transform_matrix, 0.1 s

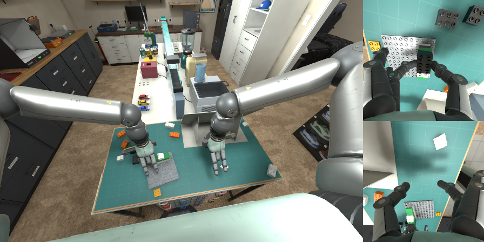R 381 -197 136, 0 0 -100, -99 -15 0, 59, tips 0 -39 145, 23 101 131, 0 38 146, -23 102 129. L 421 111 98, -1 -1 -100, 99 17 -1, 24, tips 0 23 143, 23 -78 145, 0 -19 146, -23 -78 145. Base. Camera 131 -13 697, 64 -10 -76, -15 -99 0
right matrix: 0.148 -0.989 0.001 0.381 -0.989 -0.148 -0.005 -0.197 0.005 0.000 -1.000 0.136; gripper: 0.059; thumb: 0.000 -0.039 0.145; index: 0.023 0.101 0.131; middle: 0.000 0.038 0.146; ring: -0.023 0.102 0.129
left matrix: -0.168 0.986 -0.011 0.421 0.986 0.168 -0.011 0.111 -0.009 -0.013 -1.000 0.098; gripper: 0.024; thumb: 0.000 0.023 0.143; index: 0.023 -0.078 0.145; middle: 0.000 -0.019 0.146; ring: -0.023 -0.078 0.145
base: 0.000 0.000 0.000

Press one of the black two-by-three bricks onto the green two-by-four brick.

right matrix: 0.148 -0.989 -0.001 0.381 -0.989 -0.148 -0.004 -0.197 0.004 0.001 -1.000 0.135; gripper: 0.060; thumb: 0.000 -0.040 0.145; index: 0.023 0.104 0.128
left matrix: -0.168 0.986 -0.013 0.421 0.986 0.168 -0.011 0.111 -0.008 -0.014 -1.000 0.086; gripper: 0.010; thumb: 0.000 -0.006 0.130; index: 0.023 -0.079 0.145; middle: 0.000 0.024 0.118
